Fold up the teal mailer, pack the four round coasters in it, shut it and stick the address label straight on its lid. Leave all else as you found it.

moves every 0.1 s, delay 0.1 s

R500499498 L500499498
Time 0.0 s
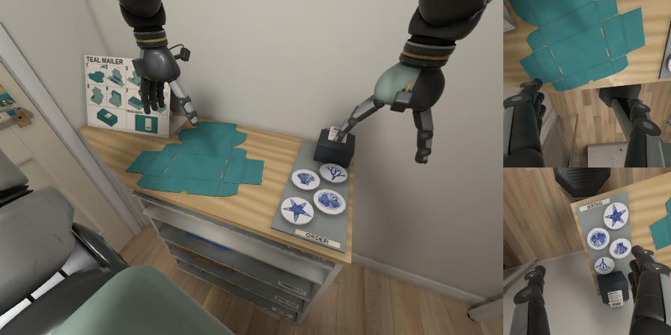C542 R562558333500600499417500555126t500425645i523574647m500574647r477574647e570492258 L448560370500600499584499445126t500576645i523426647m500426647r477426647e416482299 E533542

R500497498 L500497498
R501493498e499494502 L500492499e502493502
R501486498e501487502 L500485499e501486503
R500479498e499481502 L501479498e501480502
R500475498e495479502 L501475498e503478501
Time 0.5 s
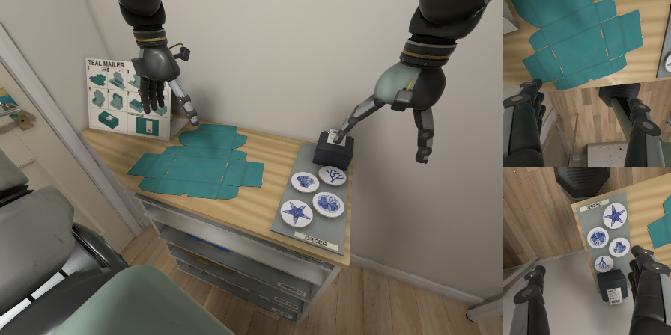C542 R562557333500600499417500555126t500425645i523574647m500574647r477574647e570493258 L448559370500600499584499445126t500576645i523426647m500426647r477426647e416483299 E533542

R500472498e493478502 L500471498e505477500
R500476498e496480502 L500475498e503478501
R500479498e498481502 L500479498e501480502
R500481499e499482502 L500480499e501481503
R500480499e499481502 L501479499e501480503
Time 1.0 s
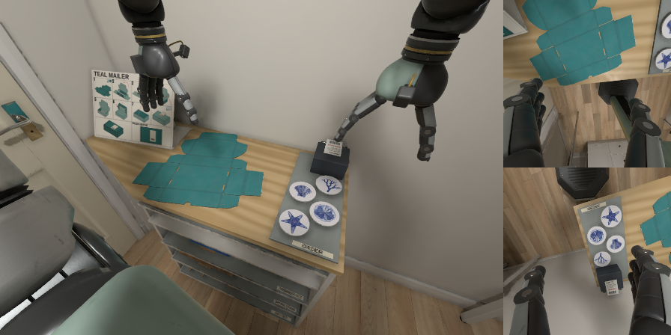C542 R562556333500600499417500555126t500425645i523574647m500574647r477574647e569492258 L448558370500600499584499445126t500576645i523426647m500426647r477426647e417483299 E533542

R500479498e499480502 L501478498e501479502
R501479497e499480502 L500479498e501480502
R501478498e498481502 L500478498e502480502
R500479498e498481502 L500478498e502480502
R500480498e500481502 L500479498e501480503
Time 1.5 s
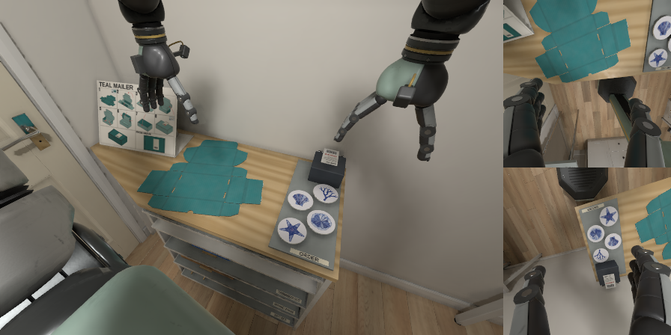C542 R562556333500600499417500555126t500425645i523574647m500574647r477574647e569493258 L448558370500600499584499445126t500576645i523426647m500426647r477426647e417483299 E533542

R500485498e504482502 L500484498e498482504
R500492498e503490502 L501492498e498489504
L501497499
hold
hold
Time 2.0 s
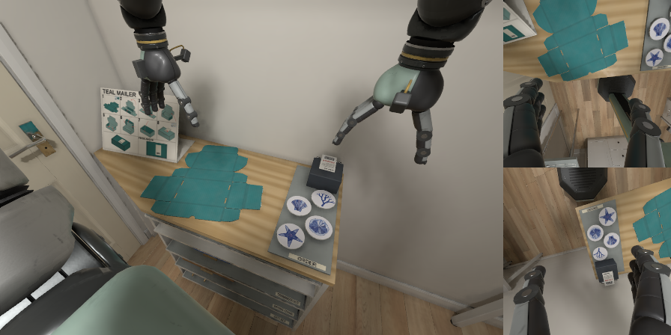C542 R562558333500600499417500555126t500425645i523574647m500574647r477574647e570492258 L448560370500600499584499445126t500576645i523426647m500426647r477426647e416482300 E533542

hold
hold
hold
L499500499500499500500
L496502500501497500500
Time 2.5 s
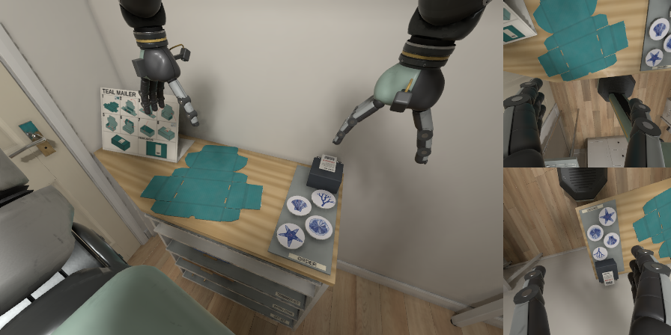C542 R562558333500600499417500555126t500425645i523574647m500574647r477574647e570492258 L448560370500600499584499445126t500576645i523426647m500426647r477426647e416482299 E533542

L493504500501495499500
R500499498 L490506501501493499500e494504501
L488509502501491499500e493504501
L486512502501489498500e490506502
L484515503501487498500e486509502
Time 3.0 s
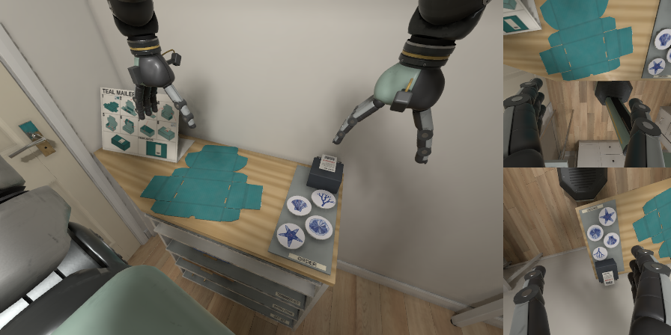C542 R562558333500600499417500555126t500425645i523574647m500574647r477574647e570492258 L443564372502600501590498456126t500576645i523426647m500426647r477426647e413484299 E533542

L483519503502485498500e485511502
L482521503502484497500e483512501
L482525502501482496500e481514502
L483528501501480496500e481515502
L484531501501478495500e479518502
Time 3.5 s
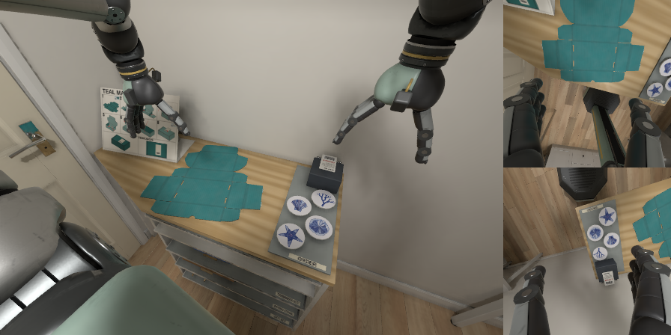C542 R562558333500600499417500555126t500425645i523574647m500574647r477574647e570492258 L434577374507600504599493486126t500576645i523426647m500426647r477426647e403490299 E533542

L487532500500477494500e478521502
L490532499499475492500e477524502
L495530498498474490500e476527501
L501527498497472488500e475530500
L507523499496471487500e475534501
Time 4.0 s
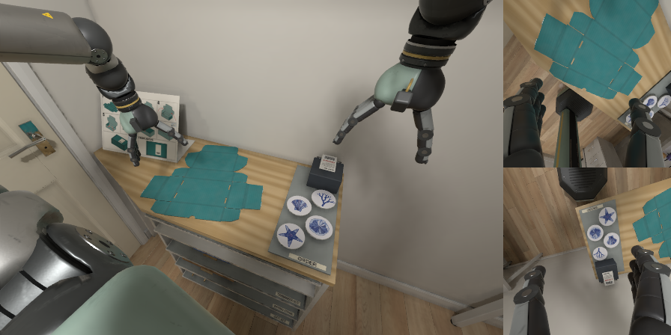C542 R562558333500600499417500555126t500425645i523574647m500574647r477574647e570492258 L429594375520598507592479533126t500576645i523426647m500426647r477426647e390502299 E533542

L514519500494471485500e476537502
L520516501492472484500e479539504
L526515502490472484500e482542507
L532513502489473484500e487542510
L538511502487474484500e492542513
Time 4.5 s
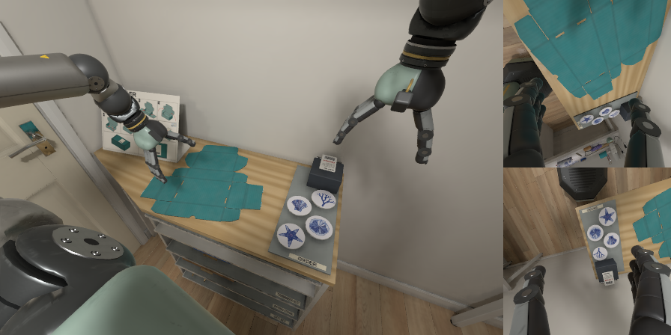C542 R562558333500600499417500555126t500425645i523574647m500574647r477574647e571492258 L440605376543590509552467579126t500576645i523426647m500426647r477426647e378523300 E533542

L544508502485476485500e497541518
L549505502484478485500e503540522
L554501501483480486500e506538524
L557497500482482487500e511534527
L560493497481484488500e516529529
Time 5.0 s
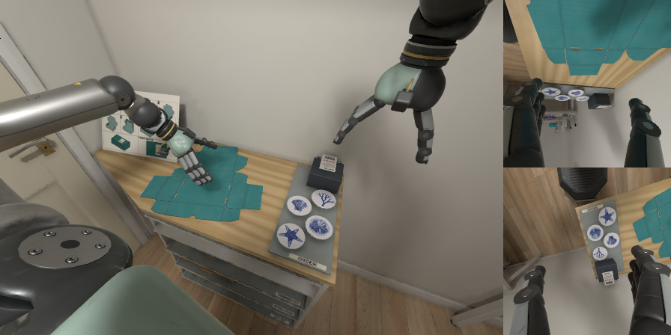C542 R562557333500600499417500555126t500425645i523574647m500574647r477574647e571492258 L467608378562578506507488599126t500576645i523426647m500426647r477426647e377544310 E533542

L559491493481486491500
L556493487480488495500e523520530
Re500500503 L551497480479491498500e526514530
L545500476479493502500e526506529
L540502473480495505500e529502528
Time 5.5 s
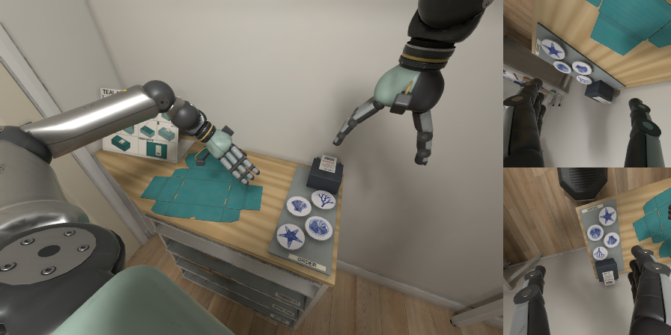C542 R562558333500600499417500555126t500425645i523574647m500574647r477574647e571492258 L497606371570571492484526595126t500576645i523426647m500426647r477426647e388557325 E533542

L535501473482495508500e530497527
L530501473484495510500e530492524
L525500475486494512500e530489522
L520499478488493514500e530483520
L516499480491493515500e532480517
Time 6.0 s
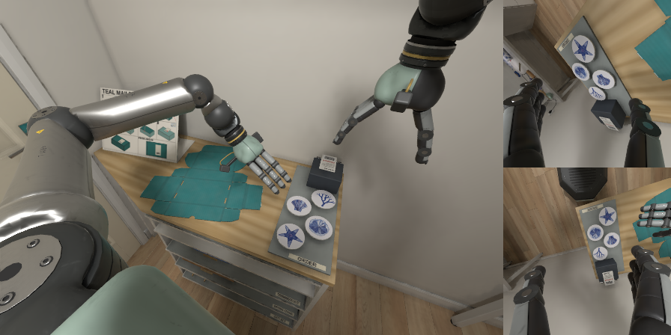C542 R562558333500600499417500555126t500425645i523574647m500574647r477574647e571492258 L513607357557579476466549581126t500576645i523426647m500426647r477426647e403554338 E533542

L511498484493492515500e528478514
L507498487495491516500e528474511
L503497490497491516500e527472508
L500496493499490515500e524472505
L497495496501489515500e522473503
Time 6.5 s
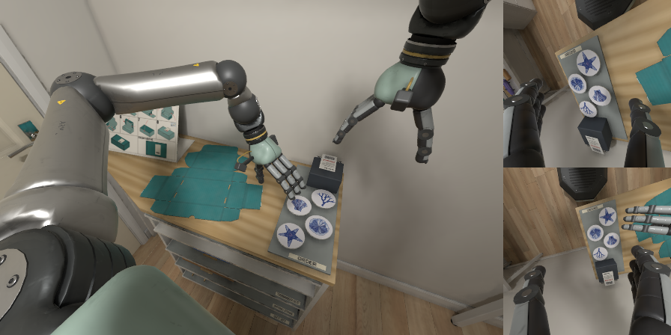C542 R562557333500600499417500555126t500425645i523574647m500574647r477574647e570492258 L517606350536590476440542568126t500576645i523426647m500426647r477426647e418541345 E533542

L495495498502489514500e521474501
L493494501503488513500e519474499
L492493503503488512500e518476498
L491492503504489511500e518478497
L491492504505490510500e514478495
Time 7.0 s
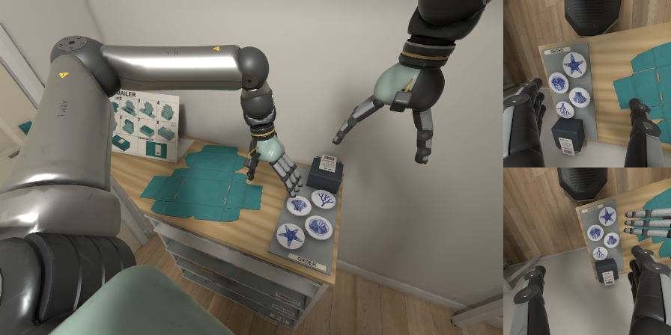C542 R562558333500600499417500555126t500425645i523574647m500574647r477574647e570492258 L512604352517598486418521553126t500576645i523426647m500426647r477426647e428527345 E533542

L491492504505490509500e513479495
L492492504504491507500e511482495
L493492504504492506500e509485495
L493493504504493505500e509488496
L494494503503494504500e507490496
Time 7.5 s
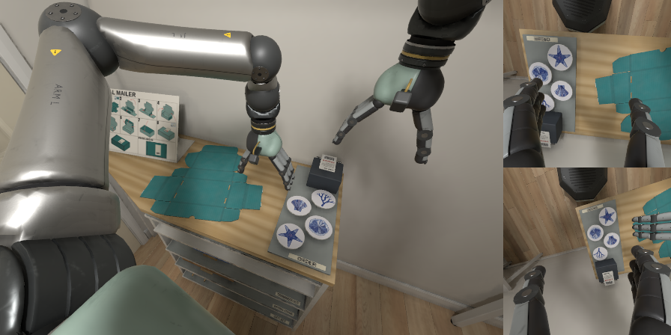C542 R562558333500600499417500555126t500425645i523574647m500574647r477574647e570492258 L507600355504600497408505538126t500576645i523426647m500426647r477426647e433516342 E533542

L496495501502496503500
L497496500502497502500
hold
hold
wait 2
L501499498
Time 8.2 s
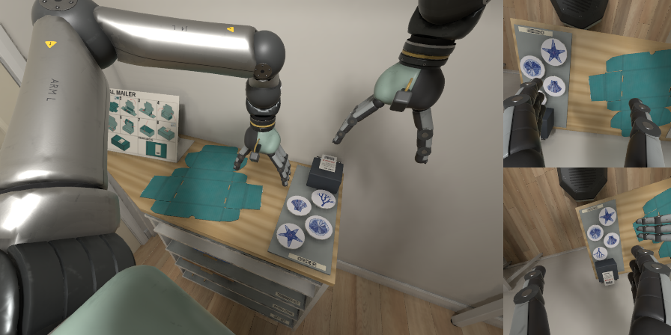C542 R562557333500600499417500555126t500425645i523574647m500574647r477574647e570492258 L505598356500600500406500533126t500576645i523426647m500426647r477426647e434513340 E533542

L501498497
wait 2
L500499498
hold
B500501500
B498507502
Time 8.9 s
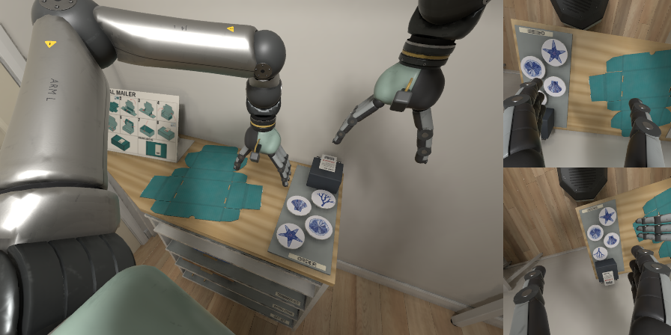C542 R562557333500600499417500555126t500425645i523574647m500574647r477574647e570492258 L506598356500600500406500533126t500576645i523426647m500426647r477426647e434513340 E533542

B496516505
L497499499500500500500 B494525508
B492533510
B490541512
L498500500 B489548514
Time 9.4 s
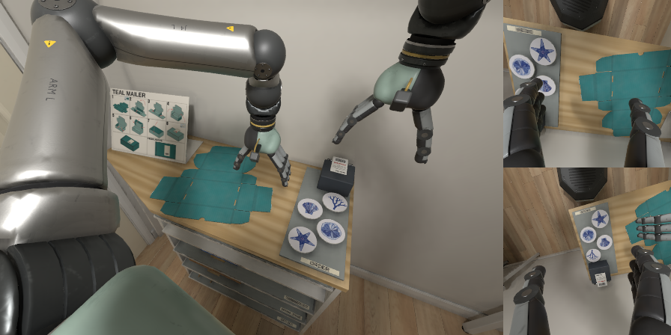C542 R561557333499600499417500555126t500425645i523574647m500574647r477574647e569492258 L505598356500600500406500533126t500576645i523426647m500426647r477426647e433512340 E533542

B487552516
B486556518
B485560519
B484562519
B485561518
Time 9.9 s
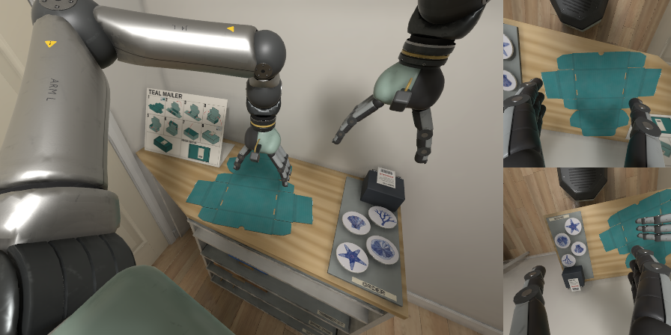C542 R562558333499600499417500555126t500425645i523574647m500574647r477574647e569492258 L505598356500600500406500533126t500576645i523426647m500426647r477426647e433513340 E533542

B485560518
B486558518
B486555517
B488551516
B489543514
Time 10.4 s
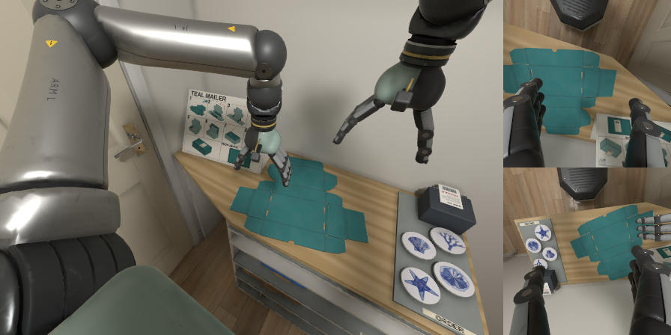C542 R562557333500600499417500555126t500425645i523574647m500574647r477574647e570492258 L506598356500600500406500533126t500576645i523426647m500426647r477426647e435512340 E533542

B491537512
B493528508
B495520506
B498511503
hold
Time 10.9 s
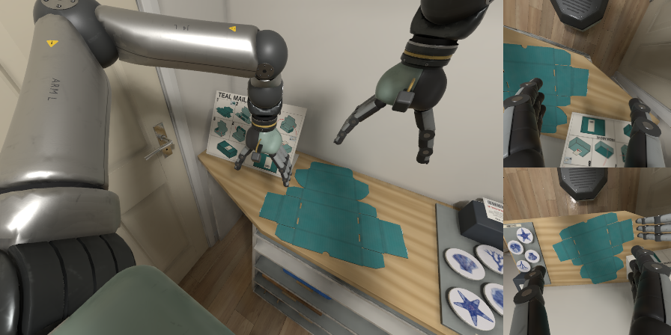C542 R563557333500600499417500555126t500425645i523574647m500574647r477574647e572492257 L507598356500600500406500533126t500576645i523426647m500426647r477426647e436512340 E533542

hold
hold
hold
hold
hold
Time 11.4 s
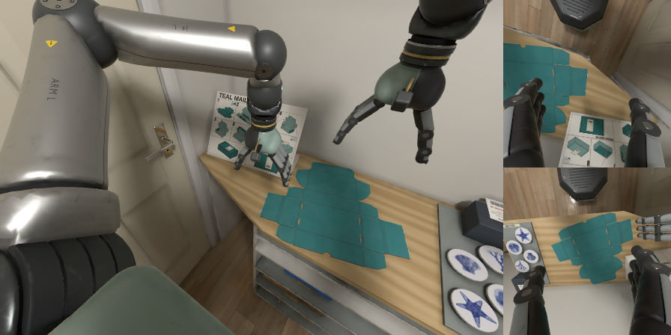C542 R562558333500600499417500555126t500425645i523574647m500574647r477574647e570492258 L505598356500600500406500533126t500576645i523426647m500426647r477426647e434513340 E533542

hold
hold
hold
hold
E493501
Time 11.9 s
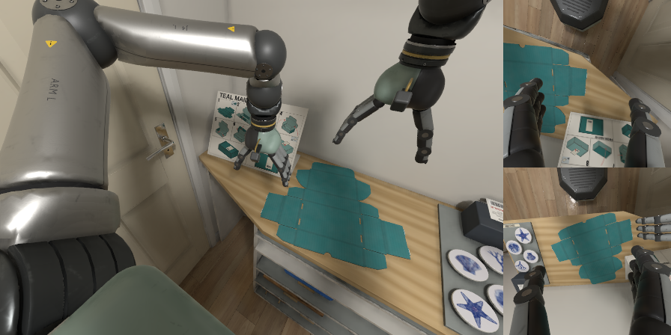C542 R562558333500600499417500555126t500425645i523574647m500574647r477574647e570492258 L506598356500600500406500533126t500576645i523426647m500426647r477426647e434513340 E533542

E471506
E439512
E407519
E387523
E385523
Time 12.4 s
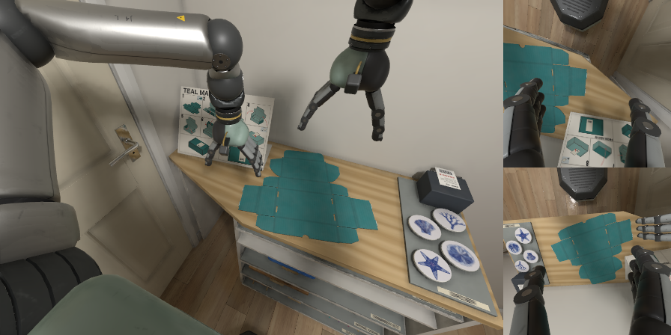C544 R545557342500600499409500541126t500425645i523574647m500574647r477574647e565491269 L486597356500600500402500518126t500576645i523426647m500426647r477426647e418512329 E524544

E401520
E432513
hold
hold
hold
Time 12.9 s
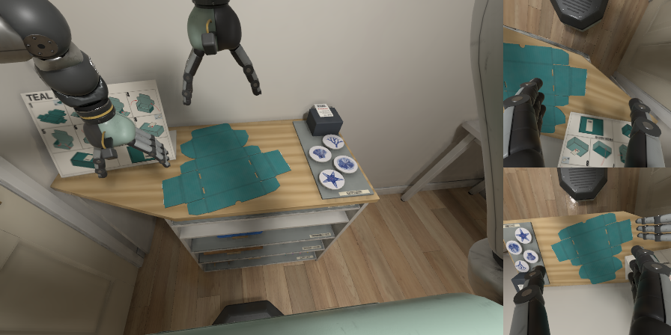C550 R482555352500600499401500489126t500425645i523574647m500574647r477574647e536489299 L424595334500600500406500465126t500576645i523426647m500426647r477426647e379510276 E493550

hold
hold
hold
R514511506500499508500e537504515 L513505509e513494513
R525522512499498515500t500504500i500496500m500496500r500496500e573509526 L525512519e526492524
R535528517498499520500t500507500i500493500m500493500r500493500e584522528 L534515526
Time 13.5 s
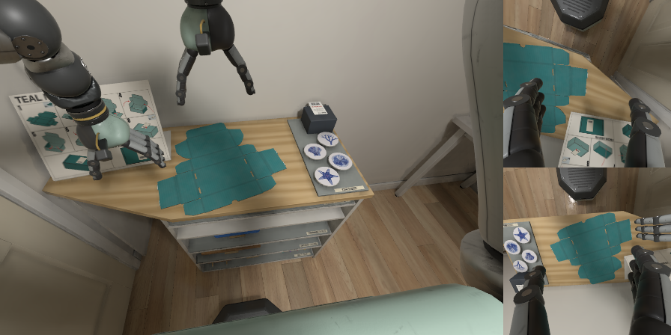C550 R482557353497600499401497487126t500425645i523574647m500574647r477574647e542490303 L424596335501600500407501463126t500576645i523426647m500426647r477426647e382509277 E492550

R537531519499499522500t500510500i500490500m500490500r500490500e584535524 L537517529
R536534520499498523500t500510500i500490500m500490500r500490500e582545519 L536520529
R534534520499498523500t500509500i500489500m500489500r500489500e572549512 L534520528
R533535521499498523500t500507500i500489500m500489500r500489500e563551506 L534521528e534519534
R533536523499498522500t500506499i500489499m500489499r500489499 L534523528
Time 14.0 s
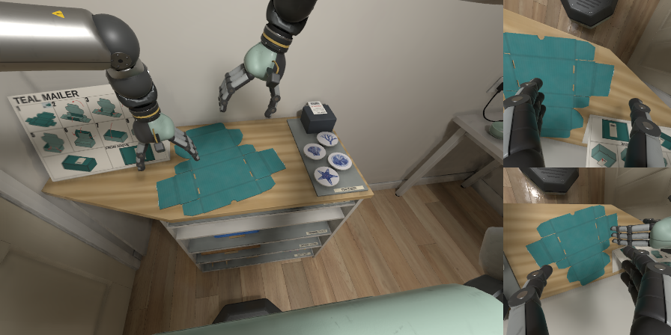C550 R498574363459591496410459484106t500437646i523560647m500560647r477560647e585508312 L442607349500600499407500463126t500576645i523426647m500426647r477426647e397511293 E492550

R531538525499498522500t500506499i500489499m500489499r500489499 L534525528
R529539527499498522500t500507499i500489500m500489500r500489500 L533527528
R526539528499498521500t500508499i500489500m500489500r500489500 L532529527
R521539529499498519500t500509500i500489500m500489500r500489500 L529531525
R515539530499498518500t500510500i500488500m500488500r500488500 L524535521
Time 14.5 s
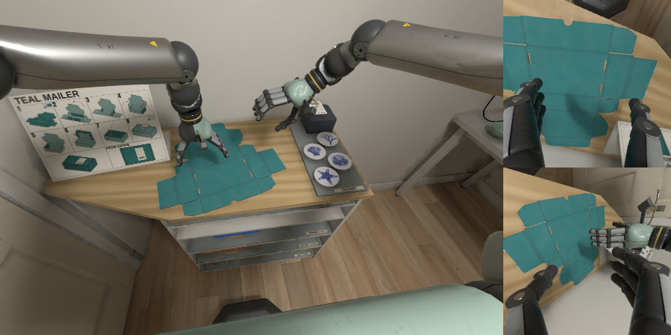C550 R514595378426567492435426481080t500446645i523544647m500544647r477544647e605535313 L461621365500600499407500464126t500576645i523426647m500426647r477426647e418524308 E492550

R509539532499498516500t500510500i500488500m500488500r500488500 L518541516
R501538534500499513500t500510500i500495500m500495500r500495500 L511535510
R491536535500500509500t500510500i500495500m500495500r500495500 L504518504
R487526527500500505500t500510500i500497500m500497500r500497500 L499503499
R490511511t500511500
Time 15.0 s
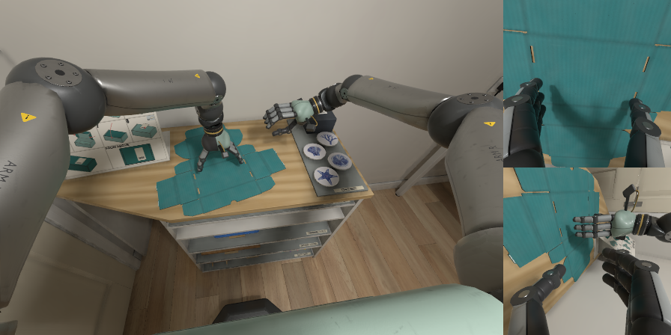C550 R517616397411544488459411481055t500459645i523531646m500531646r477531646e590558322 L470639373500600499407500464126t500576645i523426647m500426647r477426647e432538313 E492550

R496501501t500505500i500497500m500497500r500497500
Rt500501500i500499500m500499500r500499500
Rt500502500
Rt500503500i500499500m500499500r500499500
Rt500512497i500494499m500494499r500494499
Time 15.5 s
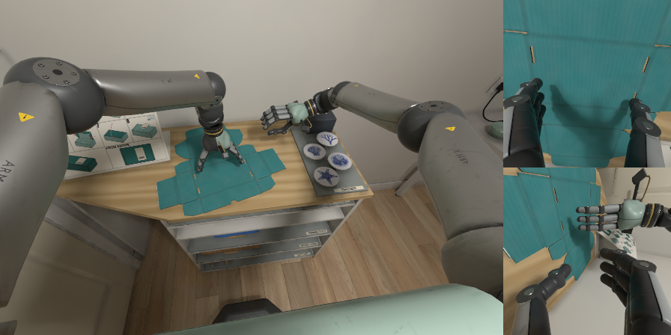C550 R516619400410542488460410481044t500466645i523528646m500528646r477528646e583561325 L470639373500600500407500464126t500576645i523426647m500426647r477426647e432538314 E492550

R497498498t500502500i500501500m500501500r500501500 L497500499
R497497497t500501500i500501500m500501500r500501500 L496499498
L496499498
hold
R499499498
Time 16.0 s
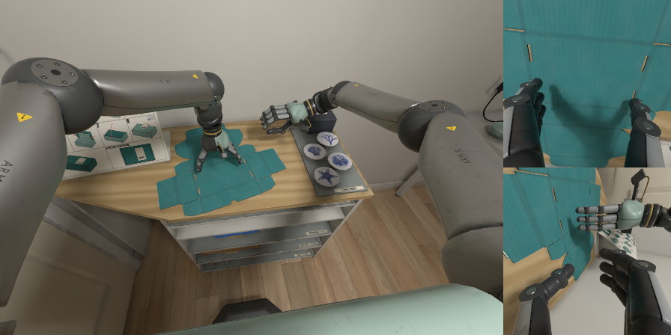C550 R515619400410542488460410481038t500471645i523527646m500527646r477527646e584561325 L469639373500600500407500464126t500576645i523426647m500426647r477426647e431538313 E492550

hold
L500501498
L500508498e507504501
L501517498
L501521499
L501521499
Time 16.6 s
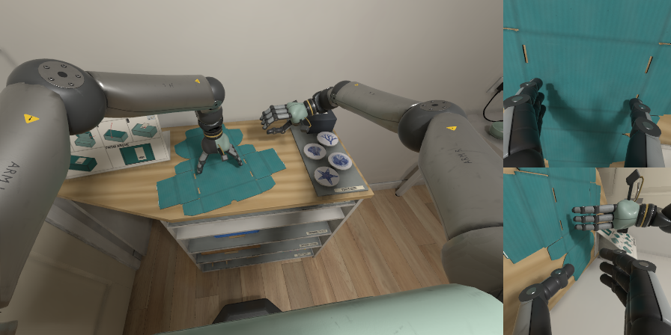C550 R515619400410542488460410481039t500471645i523527646m500527646r477527646e584561325 L470643373500600500407500464126t500576645i523426647m500426647r477426647e433539314 E492550

L500514498
L500505497
L505504491500503500500
L512504485500507500500
L516504481500509500500t500498501
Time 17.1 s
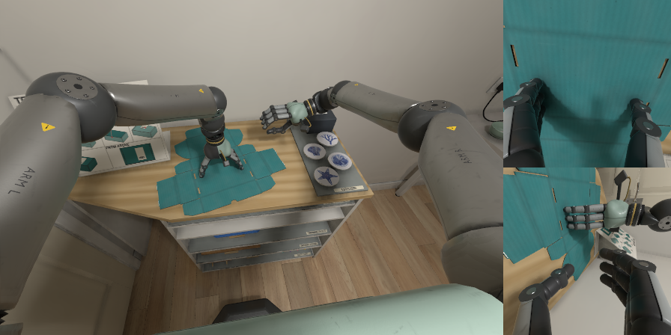C550 R515619400410542488460410481039t500471645i523527646m500527646r477527646e584561325 L471648373500600500406500465126t500577644i523425646m500426646r477426646e433543315 E492550

L517504479499509500500
L516503479499509500500t500496502
L516503479499509500500t500495503i500502501
L516504480499509500500t500494503m500501501
L516504480499509500500
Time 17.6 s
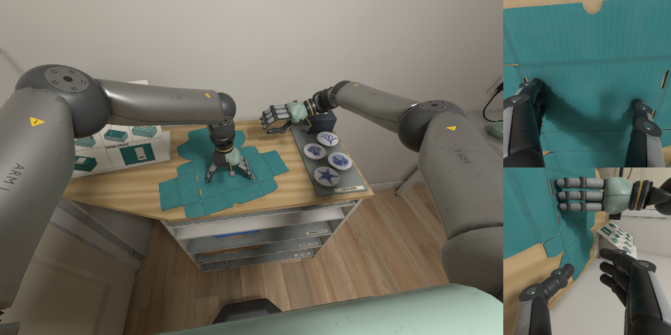C550 R515619400410542488460410481039t500471645i523527646m500527646r477527646e584561325 L479648364500600501402500480126t500579644i523425646m500425646r477426646e433540314 E492550

L516504479499509500500t500493503i500502501
L516504480499509500500t500493503
L511504485499506500500t500492502m500502500
Li500503501r500501500
Lt500492502r500502501
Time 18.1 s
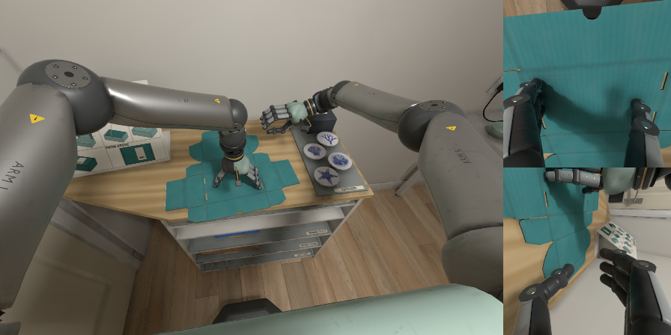C550 R515619400410542488460410481039t500471645i523527646m500527646r477527646e584561325 L486648356500600500400500494126t500578644i523425646m500425647r477425646e435539314 E492550

Lt500492503m500503501
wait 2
Li500504501
hold
L500504496t500492504r500502501
L500504492500504500500e504498500
L501504488500507500500t500491504i500503502m500503502e503498500
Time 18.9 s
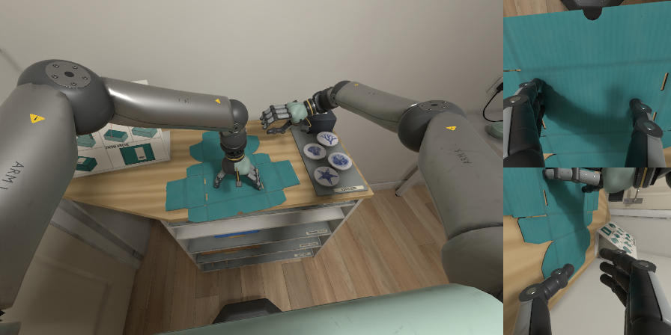C550 R515619400410542488460410481039t500471645i523527646m500527646r477527646e584561325 L487648355500600500400500495126t500577644i523426646m500426646r477426647e435539314 E492550

L502504485499508500500i500503502r500502501
L501504484499508500500
L501504484499508500500r500503501
L501504485499508500500m500504501
L500504489499506500500
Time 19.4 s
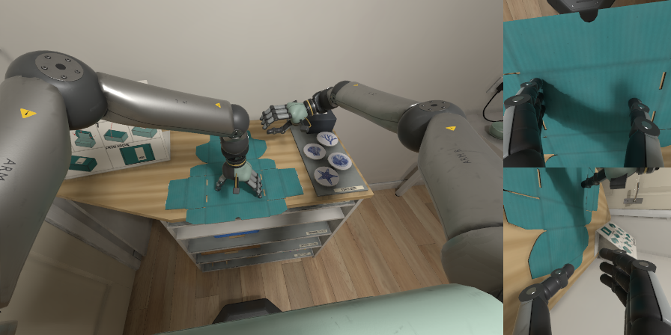C550 R515619400410542488460410481039t500471645i523527646m500527646r477527646e583561325 L488648349500600500400500509126t500575645i523426647m500425647r477426647e435536313 E492550

hold
Lt500493502
hold
L498504496500500500500t500494502
hold
L499504497r500502500
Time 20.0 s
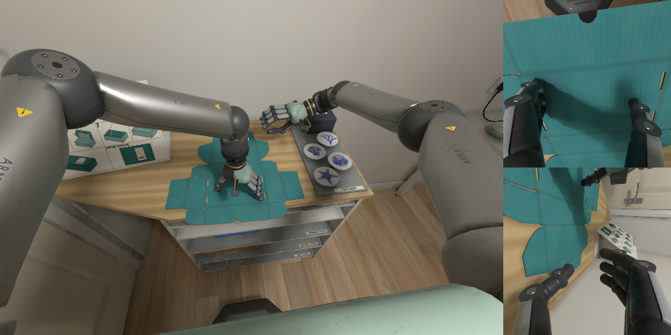C550 R515619400410542488460410481039t500471645i523527646m500527646r477527646e583561325 L488648348500600501401500512126t500575645i523426647m500426647r477426647e434535313 E492550

hold
Lm500502501
L497504500499498500500t500495503
L495504503499496500500i500504501
L494504506500495500500t500495502r500501501
L494505507500494500500
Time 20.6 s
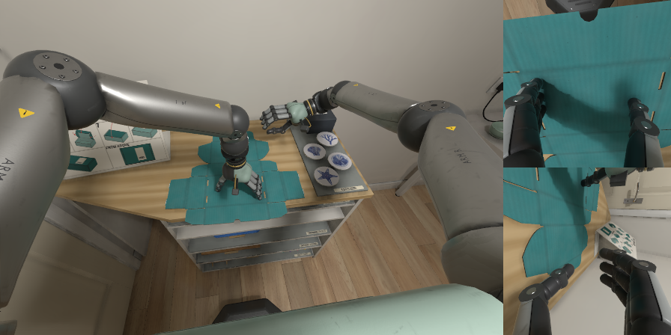C550 R515619401410542488460410481039t500471645i523527646m500527646r477527646e583561325 L488648349500600500400500509126t500574646i523427647m500426647r477427646e434536314 E492550

L494505506t500498500i500502500
Lt500499500i500502500
Li500501500
Lt500500501
R499501499500501500500 L496503499501499499500t500501500m500501500r500501501
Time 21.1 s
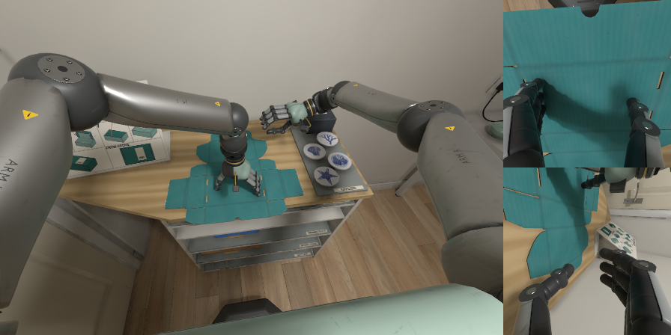C550 R515619401410542488460410481039t500471645i523527646m500527646r477527646e583561326 L487648351499600500400499504126t500573646i523428646m500426647r477426647e434537314 E492550

R502512500500506500500 L488491491505498500500i500500501
R506525500500512500500 L478478481508497500500t500502499
R507530499500515500500 L471474472512496499500i500499500m500499500r500500499e459474487
R507530498501514500500 L465481466515496500500t500502499i500499500r500499499e458476484
R505531498501511500500e510519491 L463490464516495501500
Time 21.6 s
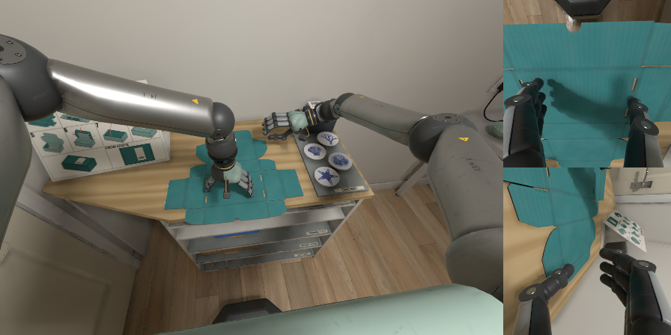C550 R517629401409542502458410488039t500471645i523527646m500527646r477527646e592567320 L478641344499599512400499500126t500574646i523427647m500427647r477427647e421528309 E492550

R504533500500508500500 L461497464516494501500
R501521500 L463506466515495501500
R499507500 L467515469513496501500
R500500499 L479516480508497500500e486523501
R500499498500501500500 L493513492503499500500e489523502
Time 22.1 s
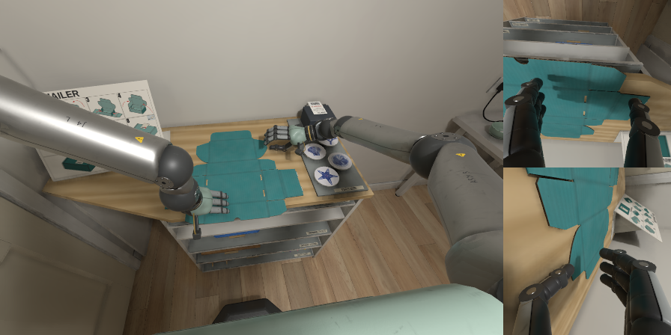C550 R519642402410542512457410492039t500471645i523527646m500527646r477527646e594575318 L459641327496592540400500491126t500575645i523426647m500426647r477426647e406526304 E492550

L499512498e497518503
L500511500
L500507499
hold
hold
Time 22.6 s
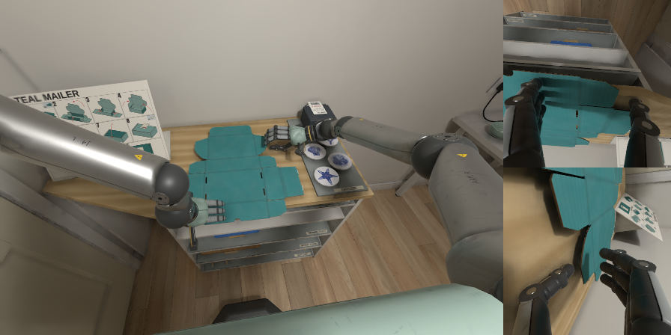C550 R519642402410542513456410492039t500471645i523527646m500527646r477527646e595575318 L457647326496591542401501490126t500575645i523426647m500426647r477426647e402534306 E492550

Li500501500
Rt500499500
hold
R500499499
R501499499
